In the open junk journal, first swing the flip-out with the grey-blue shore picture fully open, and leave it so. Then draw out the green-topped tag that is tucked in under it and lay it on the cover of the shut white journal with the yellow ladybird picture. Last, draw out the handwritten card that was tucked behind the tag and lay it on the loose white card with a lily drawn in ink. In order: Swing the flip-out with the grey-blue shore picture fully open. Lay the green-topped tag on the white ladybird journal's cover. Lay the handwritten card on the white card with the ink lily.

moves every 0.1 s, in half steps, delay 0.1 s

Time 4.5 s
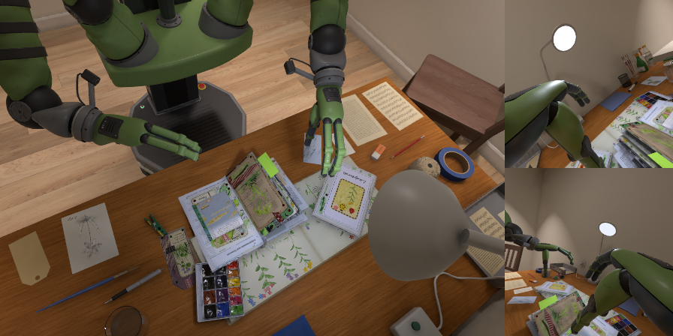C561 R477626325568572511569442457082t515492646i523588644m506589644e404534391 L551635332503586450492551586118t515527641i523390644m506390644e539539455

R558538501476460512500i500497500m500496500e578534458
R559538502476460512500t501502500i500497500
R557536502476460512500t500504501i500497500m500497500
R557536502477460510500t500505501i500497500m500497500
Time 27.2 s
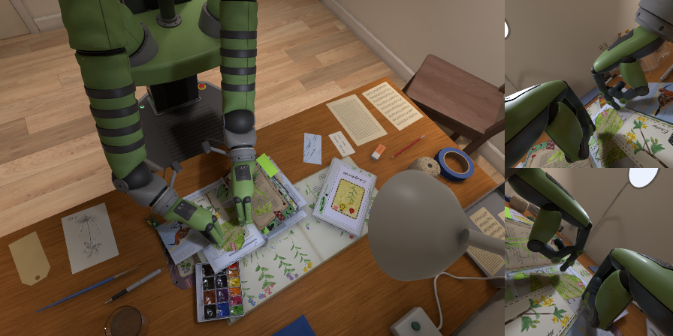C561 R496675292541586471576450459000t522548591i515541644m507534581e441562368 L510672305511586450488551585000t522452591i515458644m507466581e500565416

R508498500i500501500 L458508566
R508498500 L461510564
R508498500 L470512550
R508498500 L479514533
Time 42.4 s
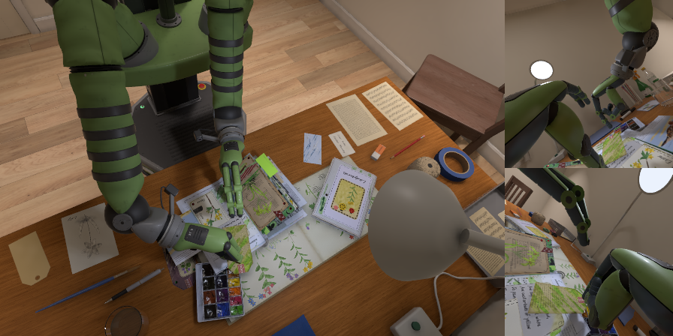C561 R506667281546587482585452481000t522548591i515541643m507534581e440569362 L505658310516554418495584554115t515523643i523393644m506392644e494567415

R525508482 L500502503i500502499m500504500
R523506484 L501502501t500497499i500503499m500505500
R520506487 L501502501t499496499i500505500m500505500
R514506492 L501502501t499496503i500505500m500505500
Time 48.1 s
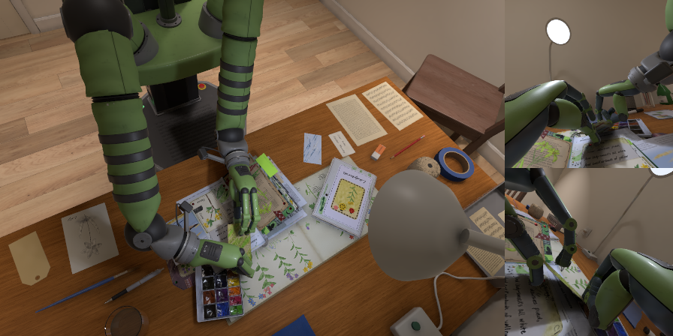C561 R512676275546587482585451481000t522548591i515541644m507534581e444580358 L510668299501556417456575550023t515478647i523439644m506442644e505578408

Ri500499500 L497504506i500504500m500504500
L498504504i500504500
Lt500499500i501500500m501500500
Lt500495500i500501499m500501499
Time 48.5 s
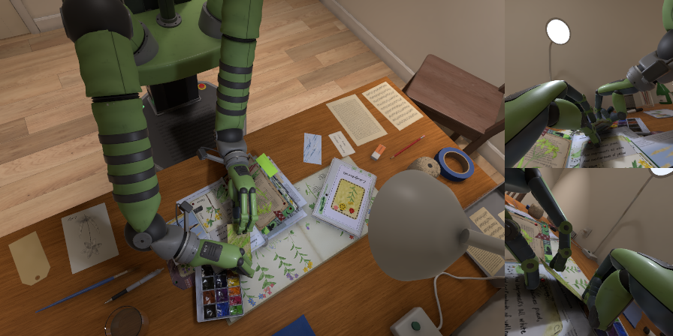C561 R512676275546587482585451481000t522548591i515541644m507534581e444580358 L509669299501556417456575550019t515480647i523444644m506447644e505578408

Lt500498500i500502500m500501500
Lt500495500m500501500
Lt500495500
hold
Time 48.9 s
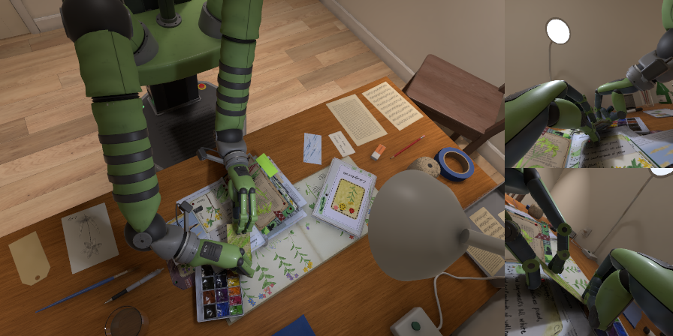C561 R512676275546587482585451481000t522548591i515541644m507534581e444580358 L509669299501556417456575550015t515477647i523446644m506447644e504578408

Lt500501500i500505500
Ri500499499 Lt500502500
Li500502500
Lt500494500i500500499m500501499
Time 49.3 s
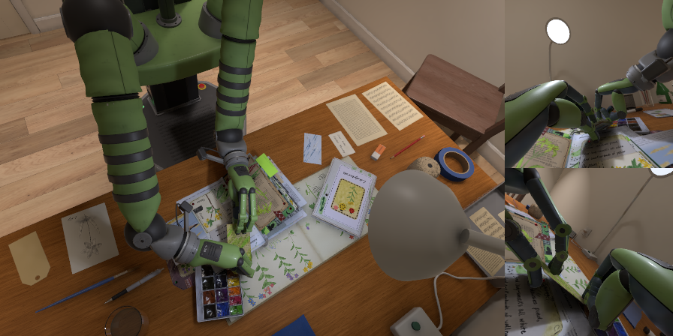C561 R512676275546587482585451481000t522548591i515541644m507534581e444580358 L509669300501556417456575550012t515476647i523449644m506447644e504578408

Lt501490500i499500499m500502499
Lt501492500i499501499
Li499504499m500503500
Lt500497500i500505498m500503499
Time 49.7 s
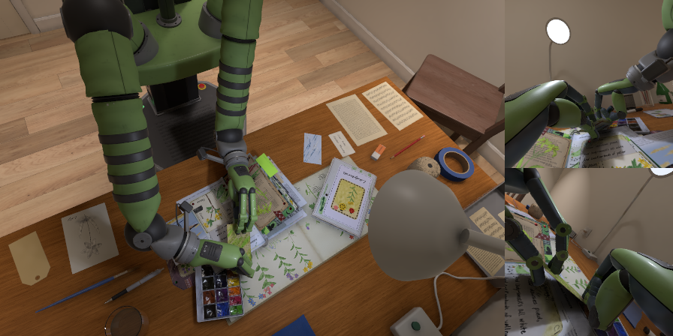C561 R512676275546587482585451481000t522548591i515541643m507534581e444580358 L509669300501556417456575549008t515471647i523448644m506448643e504578408

hold
Lt500496500
Ri500499500
hold
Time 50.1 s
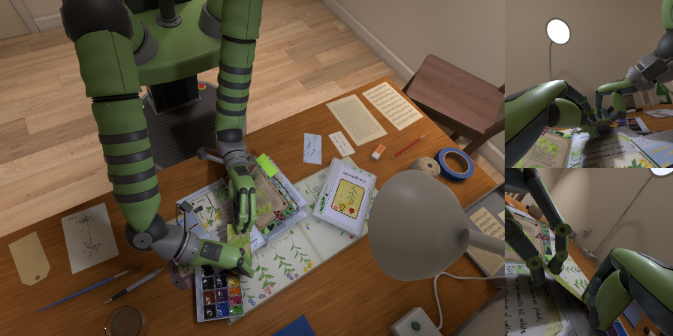C561 R512676275546587482585451481000t522548591i515541644m507534581e444580358 L509669300502556417456575549007t515472647i523449643m506448643e504578408

hold
R497490500
R496482498 L500496503
R493476498
R492472497i500501500 L500494503
R483466494 L499492501
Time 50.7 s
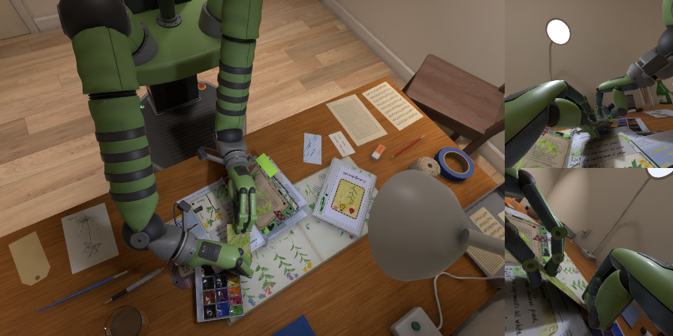C561 R512674275546587482585451481000t522548591i515541644m507534581e443579358 L509669300502556417456575549007t515472647i523449643m506448643e504578408

R474460489 L500488500
R464454485 L500486500
R461454484 L500486500
R460454483 L500486500
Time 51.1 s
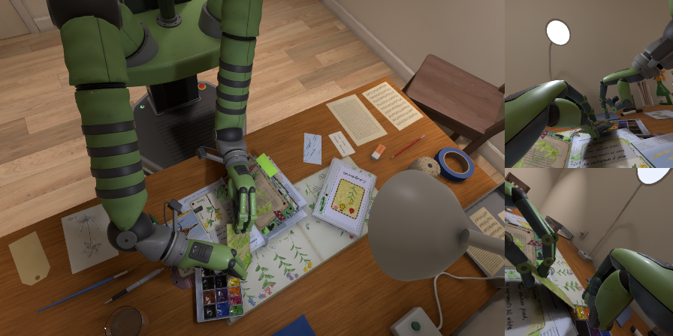C561 R507667273546587482585451481000t522548591i515541643m507534581e441576358 L509668299502556417456575549007t515471647i523449643m506449643e504577408

R461454484 L499484499
R464460490 L500480497
R468468497 L499474496
R469476505 L499470496
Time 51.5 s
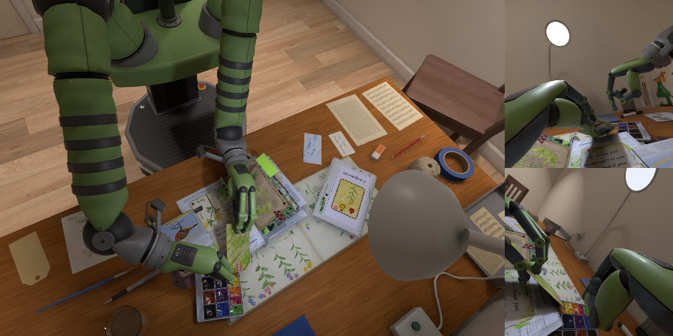C561 R501661270546587482585451481000t522548591i515541643m507534581e437572359 L509665299501556417456575549005t515470647i523450643m506449643e504576409

R470478506 L499468496t500495499m500503499
R470478506 L499468496t500494499i499504499
R470478506 L500466494t500493500i499505499m500504499
R470480506 L497460494t500493500i499506499m499505499
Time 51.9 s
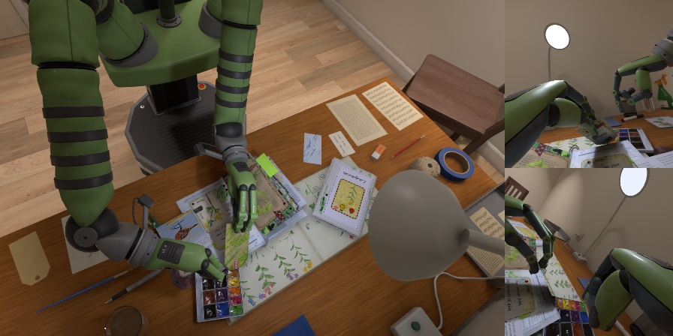C561 R495657271546587482585451481000t522548591i515541643m507534581e434569360 L508660297502556417456575549002t515468646i523451643m506450643e505573411

R470478506 L497454494t500493500
R470478506 L496446496i499505498
R473478506 L499444496i499505498
R480484505 L499460499m500503499
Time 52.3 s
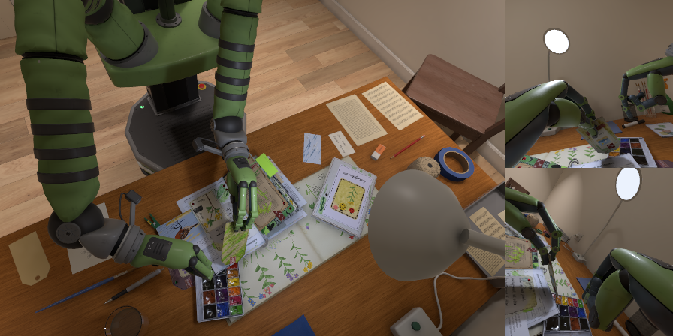C561 R490654271546587482585451481000t522548591i515541643m507534581e431566361 L508653296501556417456575550000t515466647i523453643m506453643e505569413

L500476500t501493499
hold
hold
hold
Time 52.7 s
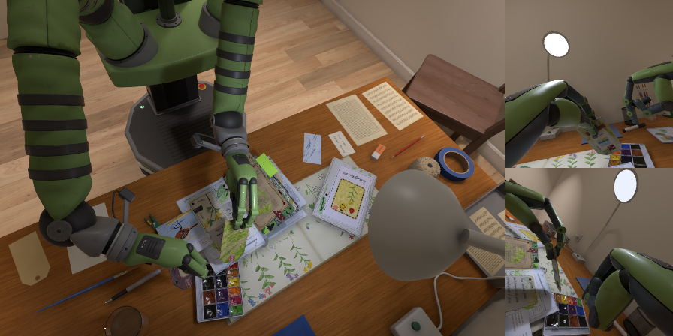C561 R488653271546587482585451481000t522548591i515541643m507534581e430564361 L508649296501556417456575550000t515467646i523454643m506453643e505566415

R501502510500504500500 L532486517t500491500m500504499e511488509
R502506514500508500500 L563476532
R505510520500512500500 L590472547502500496500
R505510523500512500500 L600478552503500492500
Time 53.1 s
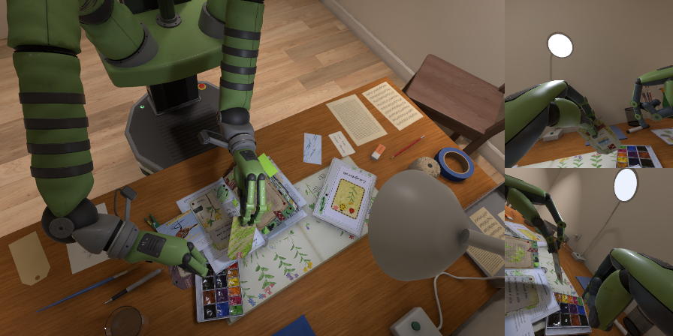C561 R488654272545587481585451479000t522548591i515541643m507534581e430563362 L513647298502556417456575549000t515466647i523453643m506453644e507564416

R505512523500512500500 L604484553503498486500
R503514521500512500500 L607488556505498482500
R503514521500510500500 L608492558505496479500
R503512521500510500500 L611494558506496478500
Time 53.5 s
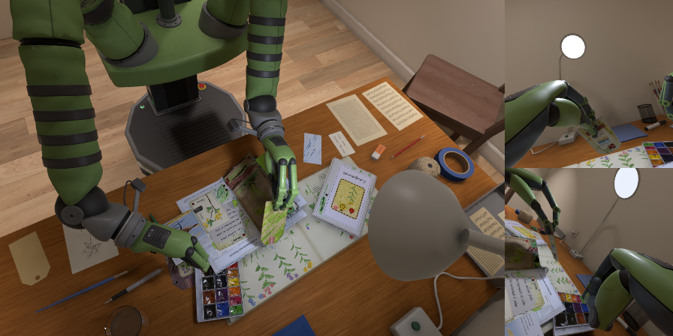C561 R489656276544587478583451473000t522548591i515541643m507534581e430561364 L531645307507557418462577551000t515466647i523454643m506453644e515558422

R503512521500510497500 L611498558506496478500
R503512521500512497500e511492512 L614500558506496478500e537488520
R503512521501512499500 L611502558506498478500e536492515
R503512521500512500500 L607504556506498478500
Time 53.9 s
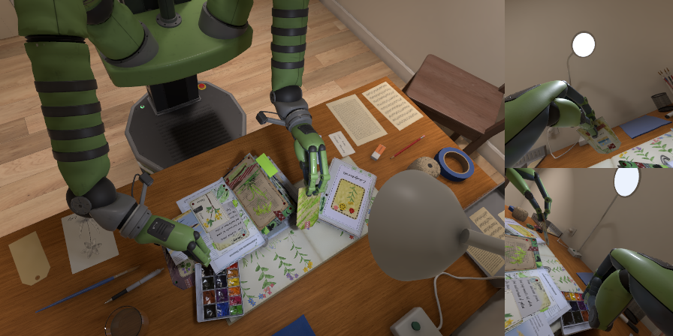C561 R490659279543587475581450468000t522548591i515541643m507534581e430559366 L550645317516559421471580553000t515466647i523453643m506453644e522555426

R503512521500512500500 L603506555508496479500
R503514521500512500500 L596512550506496480500
R505512523500510500500 L592516549
R503512521500510500500 L586520546
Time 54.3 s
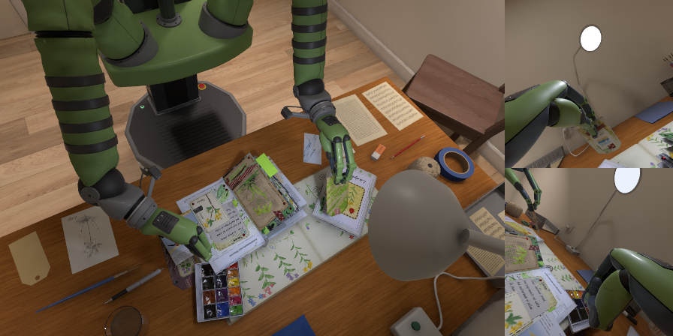C561 R490661282542587473578450462000t522548591i515541643m507534581e432557368 L568646325525559423480581556000t515466647i523453643m506453644e528555428

R503514521501510499500 L581524543500500497500
R502512520501510499500 L568528535
R502508514500508500500 L544522524
L524512514
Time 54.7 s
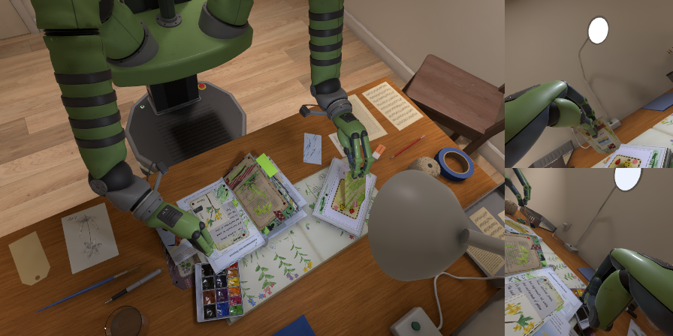C561 R491664285541587471575450457000t522548591i515541643m507534581e433556369 L581651332526559424482581556000t515466647i523453643m506453644e536557429

hold
hold
L499498501
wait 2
Lt501492499i499505499m500504498
L497498500
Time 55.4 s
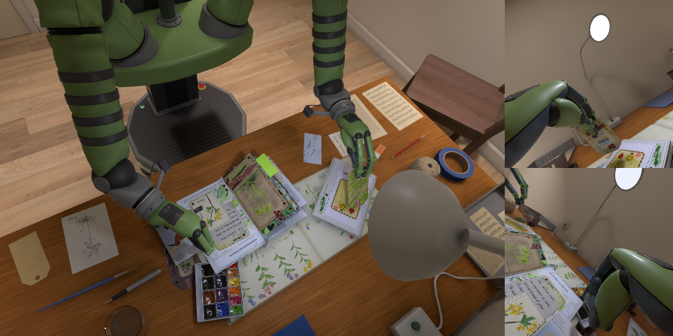C561 R491664285540587470575450456000t522548591i515541643m507534581e434556370 L583652333526559424482581556000t515466647i523453643m506453644e538559428

hold
hold
hold
R500498503 L498510504e496510490
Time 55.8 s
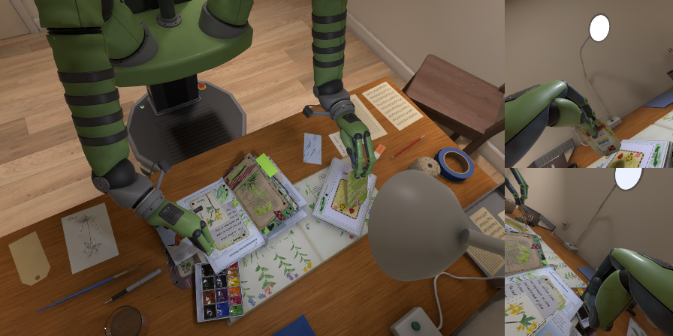C561 R491664285540587470575450456000t522548591i515541643m507534581e434556370 L583652332526559424482581556000t515467646i523454644m506454643e538559428

L498522507e498518483
L495530515
L494528520
L491528525
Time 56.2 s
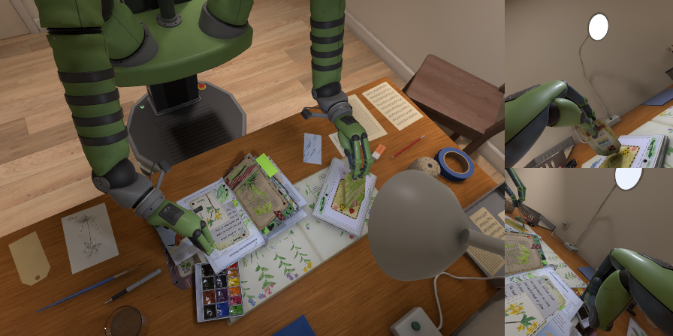C561 R491664285540587470575450456000t522548591i515541643m507534581e434556370 L583655334526559424482581556000t515467646i523454644m506454643e538561427

L491530525
L491532525
L492536524
L494536522i498507496m500505497
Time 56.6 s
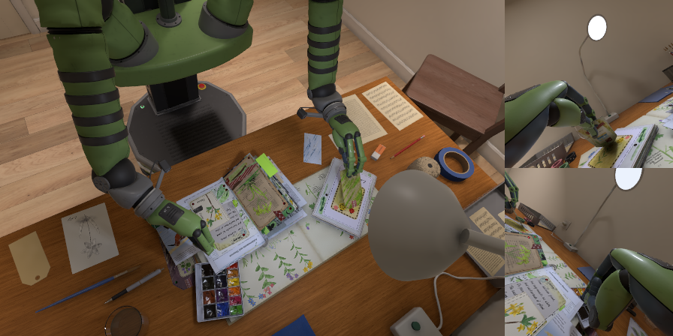C561 R491664285540587470575450456000t522548591i515541643m507534581e434556370 L581660338526558423482581555000t515467646i524452645m506453644e539563425

L494538520
L495538518
L495538515
L497530511
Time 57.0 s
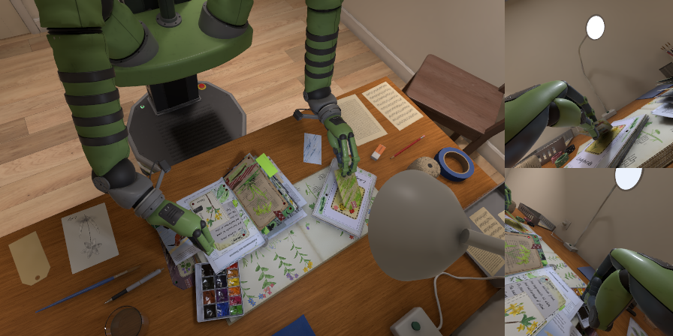C561 R491664285540587470575450456000t522548591i515541643m507534581e434556370 L580666341526558423482581555004t515470646i524450645m507451644e540566423

hold
hold
hold
hold
Lt500493499i499505498m500504498
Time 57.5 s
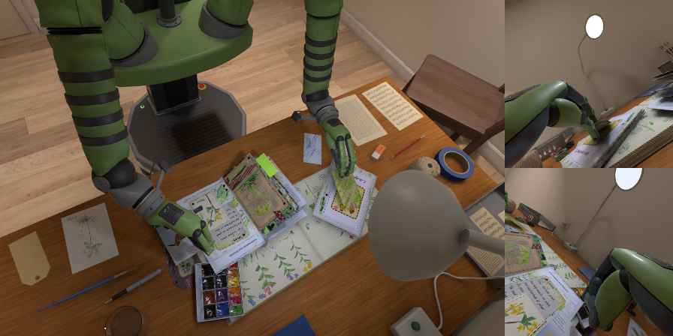C561 R491664285540587470575450456000t522548591i515541643m507534581e434556370 L580668342527558423482582555006t515471646i524450645m507450645e541569421

Lt500501500i500501500m500501500
L500504500i500499500m500499500
hold
L500502500t500499500
Lt500501500i500499499m500499499
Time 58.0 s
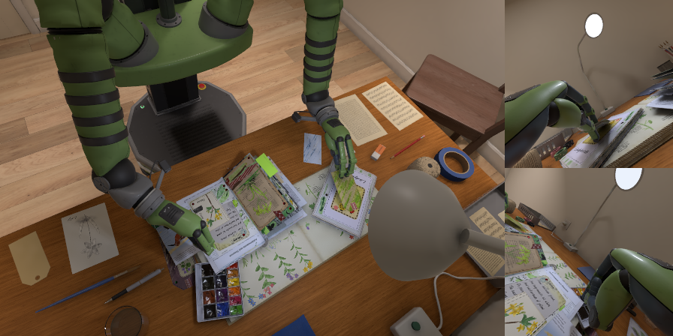C561 R491664285540587470575450456000t522548591i515541643m507534581e434556370 L580669342526559423482581556010t515474646i524448645m507448645e541569421

Lt500503500i499497499m500496499
Lt500504500i499497499
Li500498500m500498500
Lt500503500i500495500m500496500
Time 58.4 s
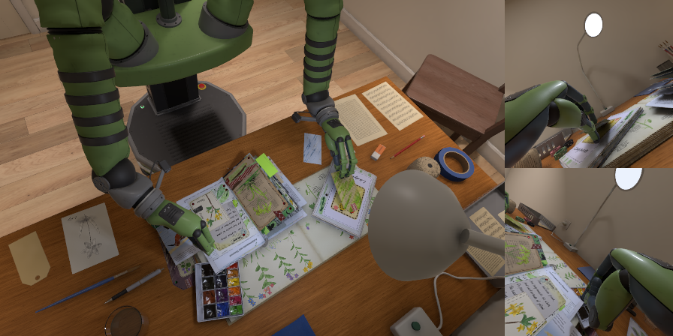C561 R491664285540587470575450456000t522548591i515541643m507534581e434556370 L580670342526559424482581556015t515476646i523445644m507445644e541569421

L498498504t500501500i500496500
L497496508i500496500m499496500
L495494513t500502500i500497500m499497500
L494492517
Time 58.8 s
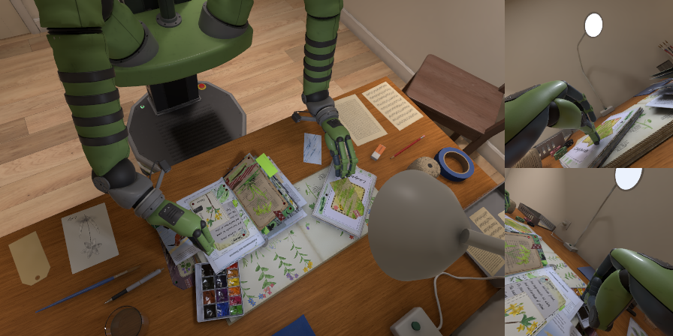C561 R491664285540587470575450456000t522548591i515541643m507534581e434556370 L580669342526559424482581556021t515478647i523441644m507441644e541569421

L488482519t500503500i500497500m500497500
L484470521
L467454514506500503500t500503500i500497500m500497500e471450527
L453444505511500503500
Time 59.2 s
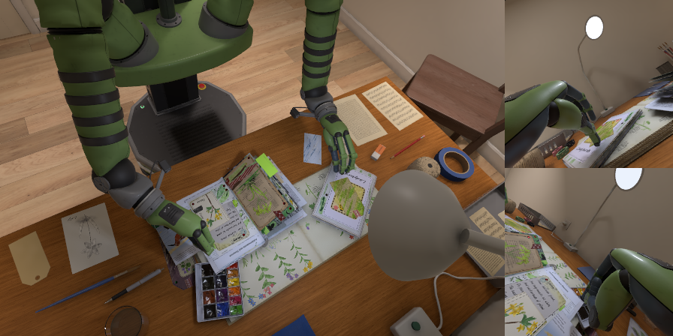C561 R491664285540587470575450456000t522548591i515541643m507534581e434556370 L578667345526559424482581556027t515480647i523438644m506438644e540566423

L437436493520500506500t500502500i500498500m500498500
L427432486525500507500t500502500i500498500m500498500
L417426479529500508500
L410426477529500508500t500502500
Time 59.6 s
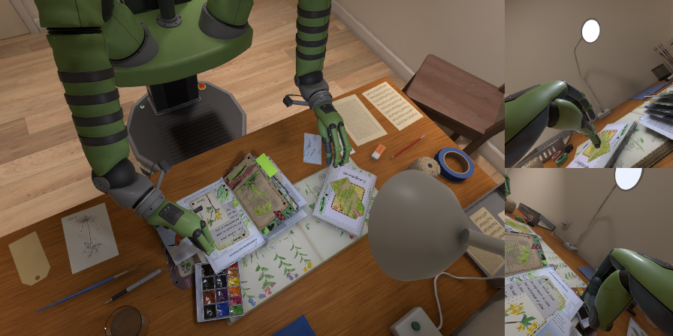C561 R491664285540587470575450456000t522548591i515541643m507534581e434556370 L569658344524566429479575563032t515483647i523435644m506435644e532554431

R499498501 L406424475529500508500
L406424475529500508500t500502500i500499500m500499500
L408424474529498508500
L413428474528498510500
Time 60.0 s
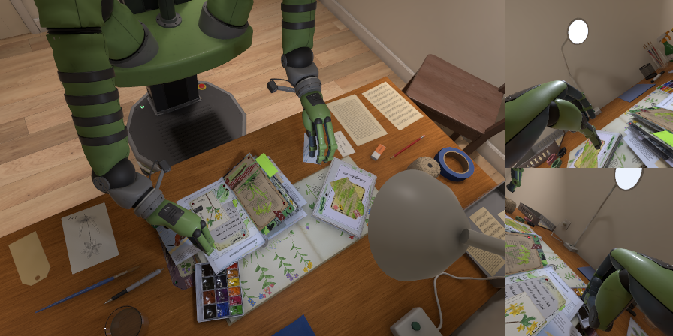C561 R491664285540587470575450456000t522548591i515541643m507534581e434556370 L554647341521579442476562575035t515485647i523434644m506434644e522540443

L435448484520500506500
L465470492
hold
hold
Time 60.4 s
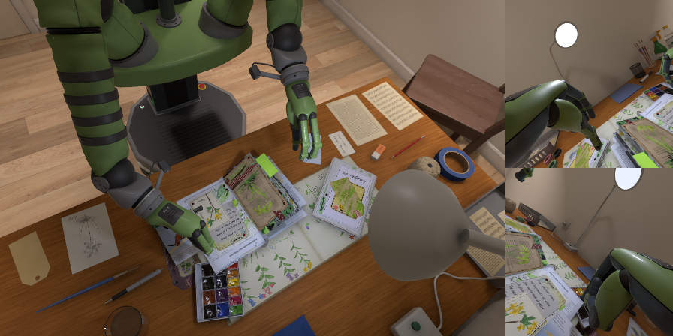C561 R491664285540587470575450456000t522548591i515541643m507534581e434556370 L542638338518586452474551582037t515486646i523433644m506433644e513534451

hold
L500498503500500500500
hold
Lt506497500i500494501m500499500
Lt537478497i501473501m500483505
Lt561451481i503435491m500449506
Lt557427460i503426480m499423494
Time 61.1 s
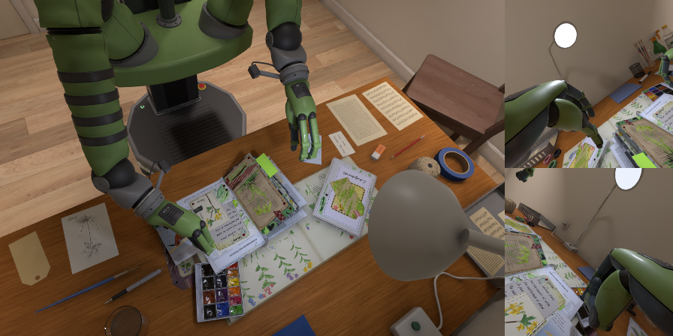C561 R491664285540587470575450456000t522548591i515541643m507534581e434556370 L542637338518586453474551582038t526481647i524425646m506429646e513534451

Lt520419446i502440472m498420475
Lt496443456i500470479m498451476
Lt486470477i500487488m499478485
Lt496494495i498500501m500497497
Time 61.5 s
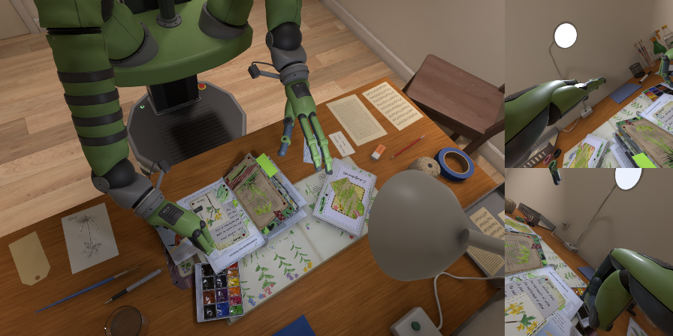C561 R491664285540587470575450456000t522548591i515541643m507534581e434556370 L542637338518586453474551582034t579392593i527346620m504338630e513534451

Lt496508508i492526520m499528517
Lt490526516i487573533m499589517
Lt475542514i490594525m501623474
Lt460553501i497585506m503597439
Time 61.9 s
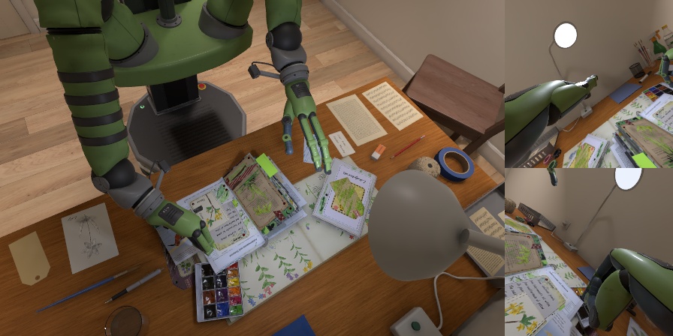C561 R491664285540587470575450456000t522548591i515541643m507534581e434556370 L542637338518586453474551582006t569392595i518371639m503370646e513534451

Lt463544492i500542497m503543441
Lt476528493
Lt491510495i500505498
Lt496505497i500505498m500500497
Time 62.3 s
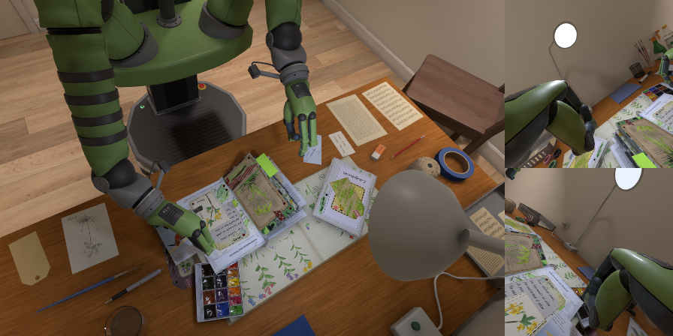C561 R491664285540587470575450456000t522548591i515541643m507534581e434556370 L542637338518586453474551582000t526447595i514451647m506466585e513534451

R504508504500498500500 L479506495i501505498m500500497
R512524510499494499500 L441518481500504500500i501504498e457512469
R515538513499492499500 L406532467500506500500
R515544513500492497500 L387540461500506500500
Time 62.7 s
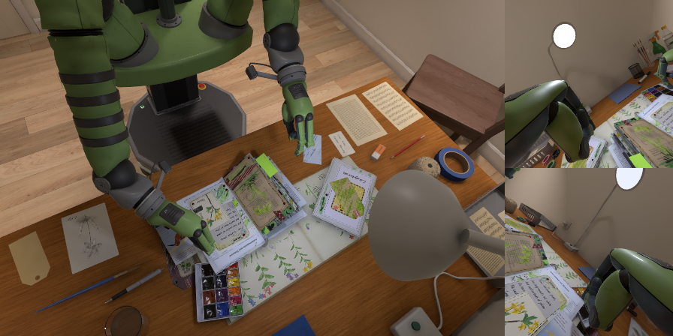C561 R491665286540587470576450457000t522548591i515541643m507534581e434557369 L539638337518586453474551582000t522452592i515457644m507466581e511535449

R512538510500494500500 L385546462500506500500
R511532509500496500500 L392550464
R507520504 L402560468500504500500
L415572473
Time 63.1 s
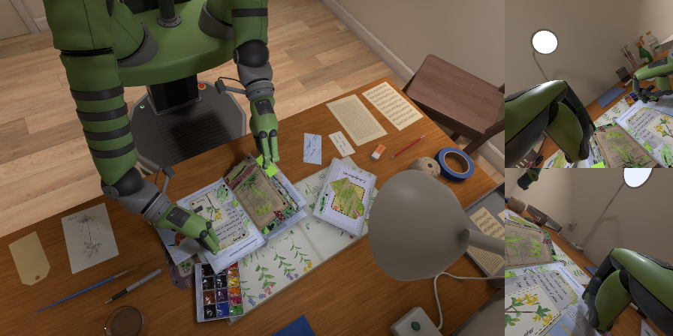C561 R494672287542586472577450460000t522548591i515541643m507534581e437562366 L520646330516586452477550583000t522452592i516458643m507466581e498540441

L426578476
R500498503 L436582481
L444578481
L455570484
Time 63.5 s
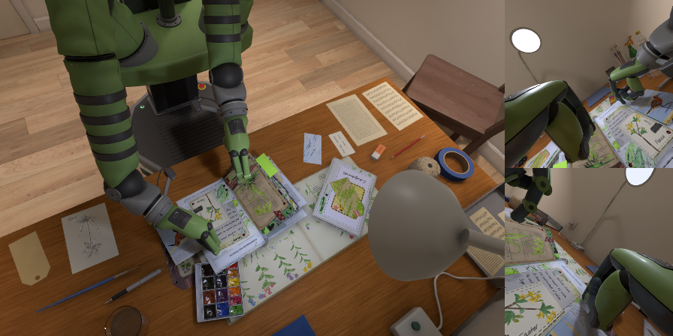C561 R494674287542586472577450460000t522548591i515541643m507534581e438563366 L507659325516586452478550584000t522452592i516458643m507466581e487548432

L466560487
L479550492
L489542494
L493538493
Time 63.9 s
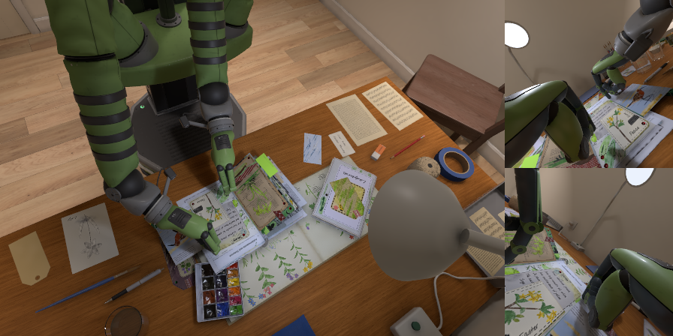C561 R494674287542586472577450460000t522548591i515541643m507534581e438563366 L500670323516586452478550584000t522452592i516458643m507466581e481557425

L496530496
L499518499
L500506500
hold
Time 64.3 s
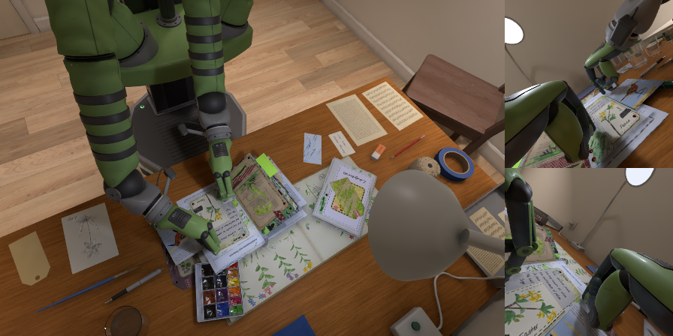C561 R494674287542586472577450460000t522548591i515541643m507534581e438563366 L499676322516586452478550584000t522452592i516458643m507466581e480561422

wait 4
L503496503
hold
hold
hold
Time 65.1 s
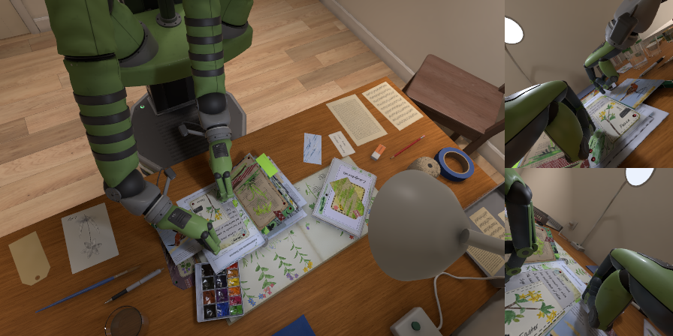C561 R494674288542586472577450460000t522548591i515541643m507534581e437563366 L499676321516586452478550584000t522452592i516458643m507466581e480561421

hold
R501500501 L500502503499502499500
L497504503
R501502501 L497506503
R501502501 L499506501
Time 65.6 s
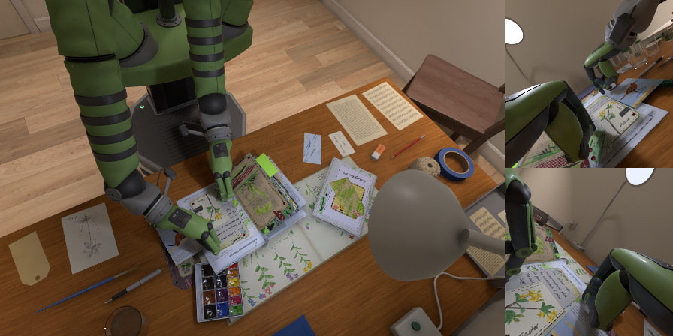C561 R494674287542586472577450460000t522548591i515541643m507534581e438563366 L499676322516586452479551584000t522452592i516458643m507466581e481562421

L501502499499500501500
L506500497
L506498497
L506498495
